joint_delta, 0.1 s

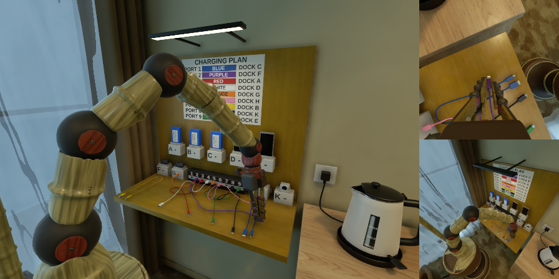R joints 28 17 27 88 -14 46 94, 538 -324 50, -5 -17 -98, -93 37 -2, 11. Torso joints 98. Base. Camera -181 -457 552, 87 42 -26, 43 -90 0

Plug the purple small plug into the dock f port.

R464468496522496511472489
